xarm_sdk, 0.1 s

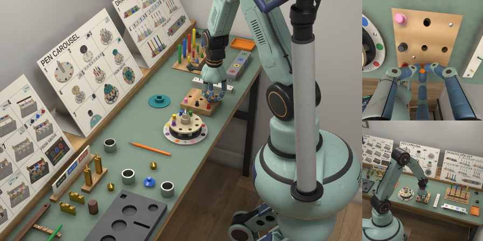R 254 -273 47, 0 0 -100, -57 -82 0, 7, tips 0 -12 146, 10 6 146, -9 5 146. Base. Camera -34 1311 1187, 20 -77 -61, -97 -25 0
arm.set_servo_cartesian([254.0, -272.6, 46.9, 179.7, -0.1, -34.9])
arm.set_gripper_position(41)
arm.move_thumb(0.0, -12.2, 145.5)
arm.move_index(10.1, 5.5, 145.7)
arm.move_middle(-9.0, 5.2, 146.2)
base.move(0.0, 0.0, 0.0)

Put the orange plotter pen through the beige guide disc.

arm.set_servo_cartesian([254.1, -272.6, 46.9, 179.7, -0.1, -34.9])
arm.set_gripper_position(0)
arm.move_thumb(0.0, -4.9, 141.7)
arm.move_index(0.2, 0.5, 140.8)
arm.move_middle(1.3, -1.1, 140.0)
base.move(0.0, -0.1, 0.0)
